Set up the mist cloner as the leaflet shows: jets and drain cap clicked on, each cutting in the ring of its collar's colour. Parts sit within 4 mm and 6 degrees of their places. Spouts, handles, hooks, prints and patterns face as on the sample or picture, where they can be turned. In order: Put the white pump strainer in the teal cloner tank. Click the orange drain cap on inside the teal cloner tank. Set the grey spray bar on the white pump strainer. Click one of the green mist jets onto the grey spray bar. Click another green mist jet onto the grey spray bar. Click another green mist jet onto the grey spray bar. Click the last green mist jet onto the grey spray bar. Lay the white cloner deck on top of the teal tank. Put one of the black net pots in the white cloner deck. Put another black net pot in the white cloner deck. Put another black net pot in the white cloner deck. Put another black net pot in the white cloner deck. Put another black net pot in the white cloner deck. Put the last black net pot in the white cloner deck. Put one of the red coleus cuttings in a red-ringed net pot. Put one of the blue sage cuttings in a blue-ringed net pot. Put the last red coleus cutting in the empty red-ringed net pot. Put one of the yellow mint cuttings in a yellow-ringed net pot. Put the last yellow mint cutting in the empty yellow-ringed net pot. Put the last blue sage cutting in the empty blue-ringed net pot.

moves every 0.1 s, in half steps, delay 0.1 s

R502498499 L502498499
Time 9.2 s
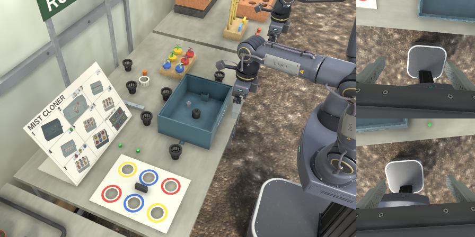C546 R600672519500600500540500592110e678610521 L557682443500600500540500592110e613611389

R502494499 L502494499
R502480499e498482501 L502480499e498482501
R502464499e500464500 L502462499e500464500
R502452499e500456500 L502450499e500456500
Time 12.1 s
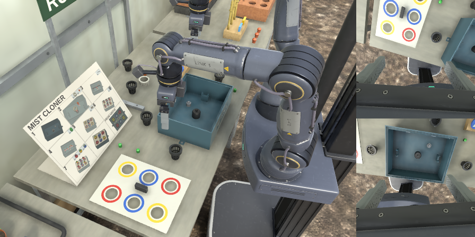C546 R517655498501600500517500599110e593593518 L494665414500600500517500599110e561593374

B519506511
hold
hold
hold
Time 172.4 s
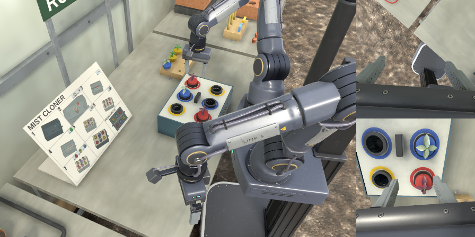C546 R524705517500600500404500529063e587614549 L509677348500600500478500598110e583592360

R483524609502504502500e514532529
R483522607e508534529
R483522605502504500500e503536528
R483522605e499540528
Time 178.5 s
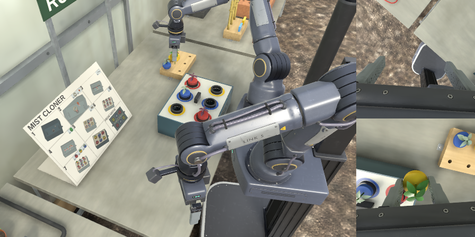C546 R501704547500600500508500600045e576621554 L509677348500600500478500598110e583592360

R504498399498538500500e479480476
R504498399498538500500e475482475
R504500399500538500500e469486476
R504502401500538500500e465488474
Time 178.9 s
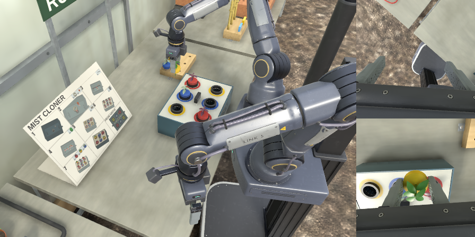C546 R502704522500600500539500592045e571617548 L509677348500600500478500598110e583593360

R504508401498538500500e461492475
R506514403498538500500e456498473
R508520402498538500500e450502472
R507524406500538502500e446504468
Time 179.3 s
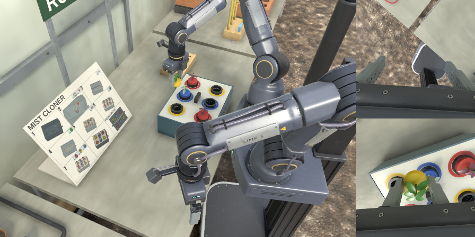C546 R503706501500600500563500578045e562615542 L509677348500600500478500598110e583592360

R508528416500534502500
R508526435498528500500
R505516461498516500500
hold
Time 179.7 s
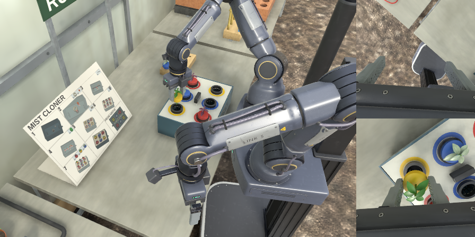C546 R504712485500600500579500561045e552616536 L509677348500600500478500598110e583592360

R502500500500502500500
hold
hold
hold
hold
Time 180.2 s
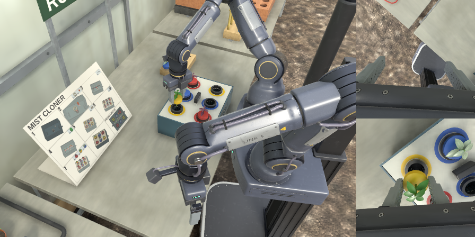C546 R504713484500600500580500560045e550616535 L509677348500600500478500598110e583592360

R504500502
R504500503
hold
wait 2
R502518502
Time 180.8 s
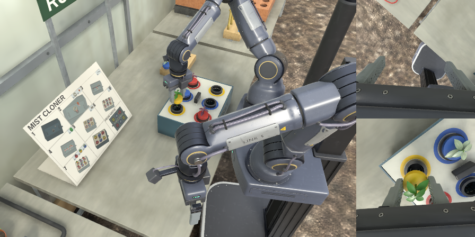C546 R504713485500600500580500560045e551616535 L509677348500600500478500598110e583592360

R500538504
R500544504
R502540502e481524506
R502532500
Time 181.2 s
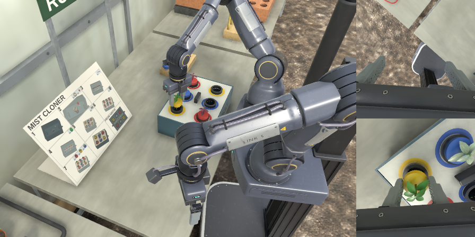C546 R504719485500600500580500560045e548619535 L509677348500600500478500598110e583592360

R502526500
R502512500
hold
hold
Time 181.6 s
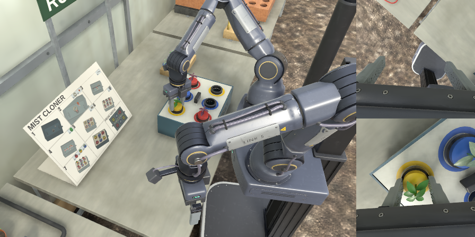C546 R504724485500600500580500560045e545622535 L509677348500600500478500598110e583593360

R502500502498500500513
R502498502
hold
hold
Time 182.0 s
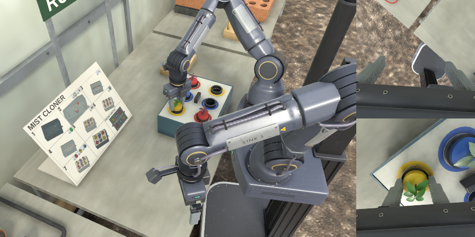C546 R504724485500600500580500560053e545622536 L509677348500600500478500598110e583593360

R502498500
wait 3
R502460500
R502420502
R501398508e552456500
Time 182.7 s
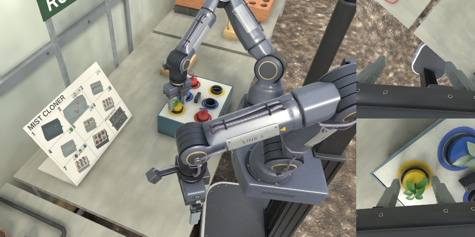C546 R504721485500600500580500560058e547620536 L509677348500600500478500598110e583593360

R501398522500500500504e557462505
R499424555
R499460587
R497492609
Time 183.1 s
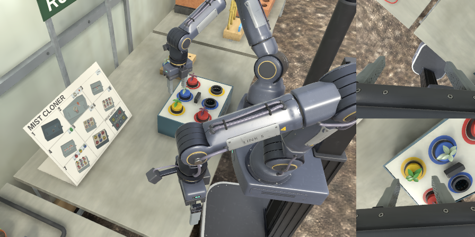C546 R504703488499600500580501560058e560611536 L509677348500600500478500598110e583592360

R497516611e536510530
R497526609e524518533
R497530611502500500500e520520532
R497530609e516520528
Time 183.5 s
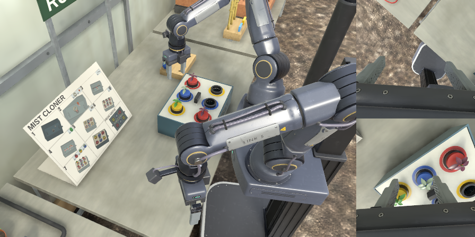C546 R503703514500600499580501560062e569612543 L509677348500600500478500598110e583592360

R497530611e514524529
R497528609e510528529
R495530611e506532532
R495528609e502536532
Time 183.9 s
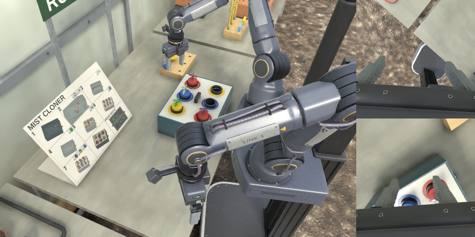C546 R501710538500600500580500560062e572617549 L509677348500600500478500598110e583592360

R497528607e502538530
R497528611e498544531
R497528609e493546529
R497528607e489550528
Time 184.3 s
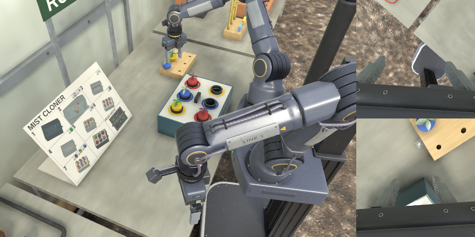C546 R500716562500600500580500560062e572626556 L509677348500600500478500598110e583592360

R495528607e485554526
R495528611e481560525
R497528605e476562519
R497524593e473560513
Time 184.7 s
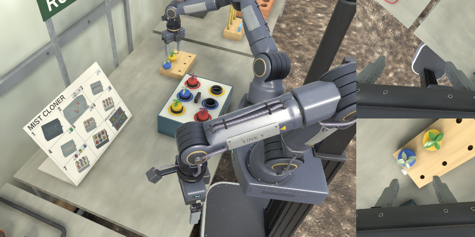C546 R499723586500600499580500560062e569638562 L509677348500600500478500598110e583592360

R497518577e473554509
R497510545
hold
R500496498
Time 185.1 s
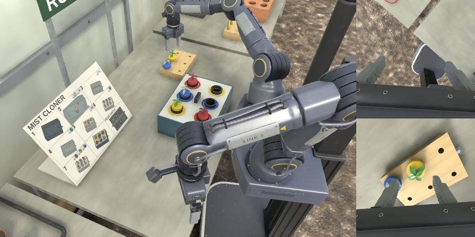C546 R499727602500600499580500560062e564649564 L509677348500600500478500598110e583592360

hold
R502500498
R502522500
R502542500
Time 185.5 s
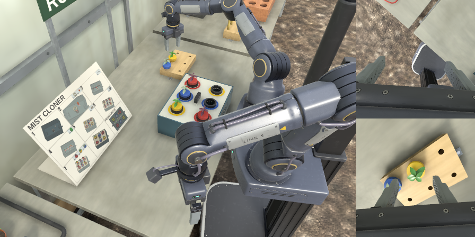C546 R498727603500600500580500560062e564649564 L509677348500600500478500598110e583592360

R502550500
R502548500
R502544500
R502540498500500500481
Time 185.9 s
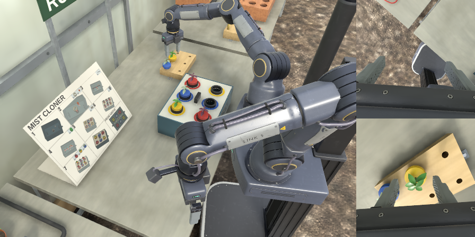C546 R498737603500600500580500560062e563654565 L509677348500600500478500598110e583592360

R500524498
R500508498
hold
hold
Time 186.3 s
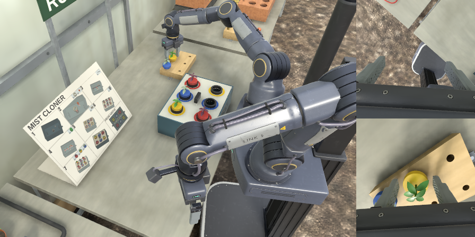C546 R498744603500600500580500560062e562658565 L509677348500600500478500598110e583592360

hold
R502498500
hold
R502498498500500500497
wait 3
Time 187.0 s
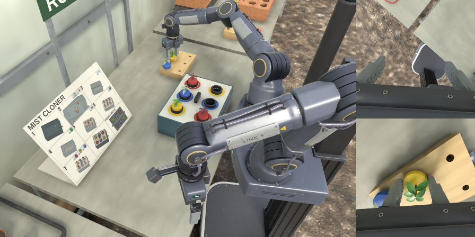C546 R498744603500600500580500560045e562658565 L509677348500600500478500598110e583592360

hold
hold
R502498498
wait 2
R502460498
R503422496502502500500e514456496
R508402487502508500500e523440493
R517402474500512500500e531432490
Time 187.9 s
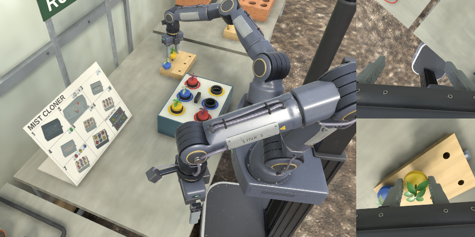C546 R498736603500600500580500560045e563653565 L509677349500600500478500598110e583592360

R530414450498514500500
R544438428498516500500
R554458413500516500500
R555474407500514500500
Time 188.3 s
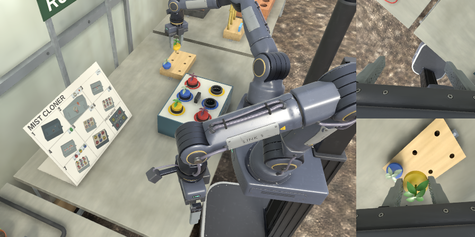C546 R504718593500600500586500551045e573636562 L509677348500600500478500598110e583593360

R557480404498514500500
R557484404498514500500e548436464
R559484404498514500500e543440458
R559484406500512500500e538440451
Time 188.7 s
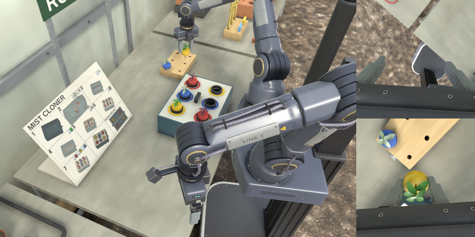C546 R516714573500600501591500542045e584619554 L509677348500600500478500598110e583592360

R557484406500512500500
R557482406498514500500
R557482404498514500500
R557482406498514498500
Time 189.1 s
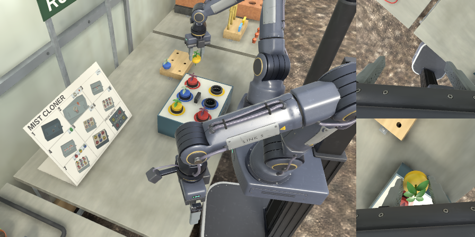C546 R528710553499600501595500533045e591606541 L509677348500600500478500598110e583592360

R557484406498512498500
R555484407498512500500
R557490406500514500500
R554500411500514500500
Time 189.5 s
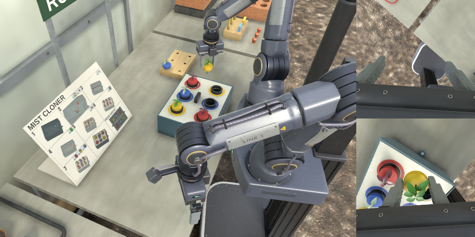C546 R541707532500600500597500523045e597594523 L509677348500600500478500598110e583592360

R542522428498514500500
R529540454498512500500
R514530480498508500500
R505512493
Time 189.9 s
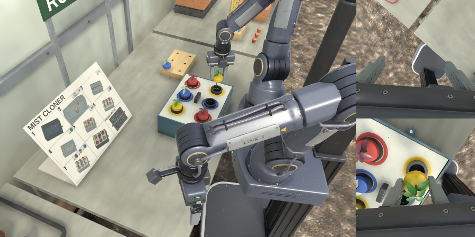C546 R549710518500600501599500514045e599591515 L510677348500600500478500598110e583592360

hold
hold
hold
hold
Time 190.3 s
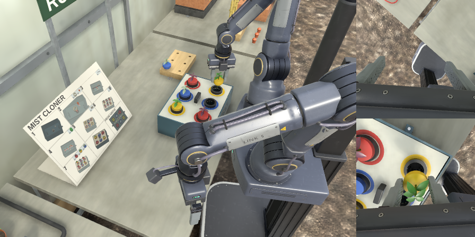C546 R550713516500600500599500511045e598592517 L509677348500600500478500598110e583592360

R500500502
R500500504
hold
hold
hold
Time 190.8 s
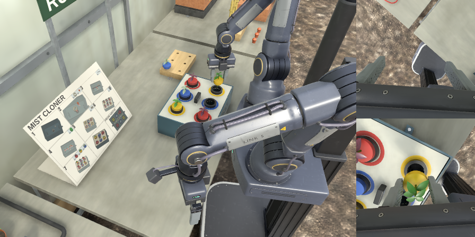C546 R550713517500600500599500511045e598592517 L509677348500600500478500598110e583592360

R502518502
R502538502
R502546502e478540585
R500540502
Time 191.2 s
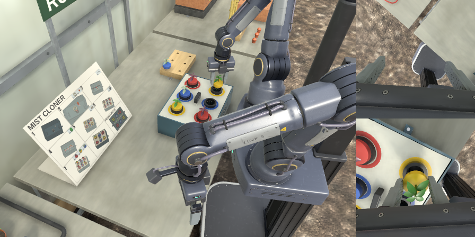C546 R550717517500600500599500511045e596595524 L510677348500600500478500598110e583592360

R500534500
R500524498
R502514498
hold
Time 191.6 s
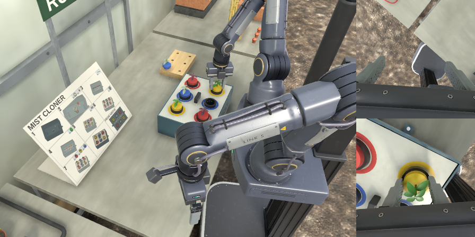C546 R550724517500600500599500511045e591602536 L509677348500600500478500598110e583592360

hold
hold
R502502500498500500513
R500500500
hold
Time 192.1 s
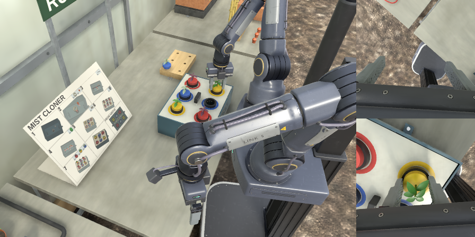C546 R550724517500600500599500511045e591602537 L510677348500600500478500598110e583592360

hold
R502498500
hold
hold
hold
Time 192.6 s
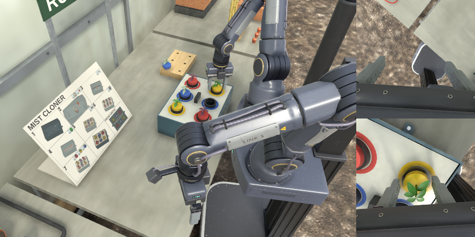C546 R550725517500600500599500511058e591602537 L509677348500600500478500598110e583592360

R502464500
R502428502
R502410502502500500500
R497410504500498500504
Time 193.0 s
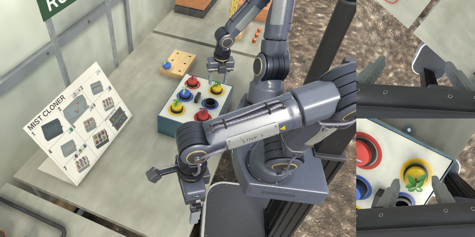C546 R550715517500600500599500511058e596596526 L509677348500600500478500598110e583592360

R478422521
R455440546
R444470567
R437500578
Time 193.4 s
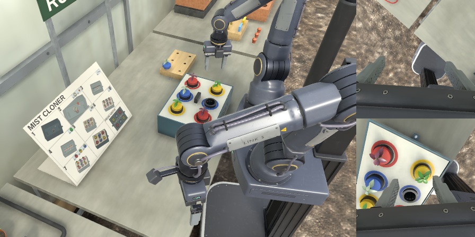C546 R543700524500600500599500512062e600589505 L510677348500600500478500598110e583592360

R435518580
R435524580
R435526578
R433526579
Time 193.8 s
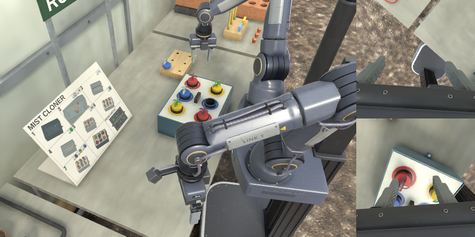C546 R529703541500600499599500512062e595599532 L509677348500600500478500598110e583592360

R435526576
R435526576
R435526576
R435524576
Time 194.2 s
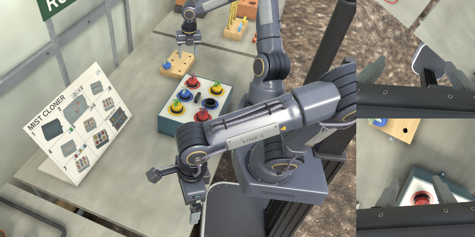C546 R515709558500600499599500512062e585613549 L509677348500600500478500598110e583592360

R437524574
R437524574e448568535
R439530574e445574529
R438538572e440576521
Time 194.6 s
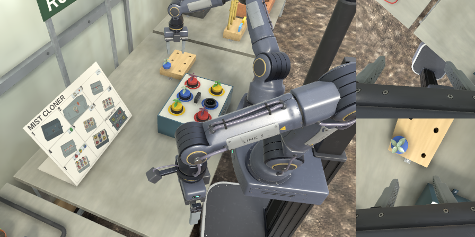C546 R502715572501600499599500512062e574627557 L509677348500600500478500598110e583592360

R450548556
R468554536
R484540518
R495514507
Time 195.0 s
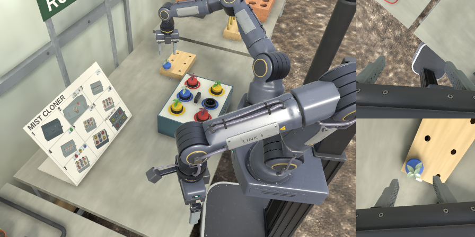C546 R491727585501600499599500512062e562642561 L509677348500600500478500598110e583592360

hold
R502498498
hold
R502514498
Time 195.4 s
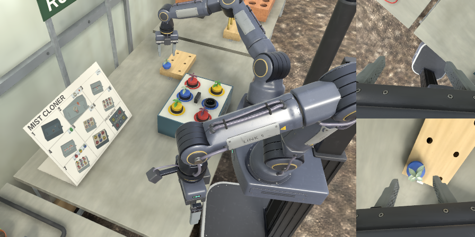C546 R491727586500600500599500512062e561644561 L509677348500600500478500598110e583592360

R502536500
R502550500
R502550500
R502546500e495530507
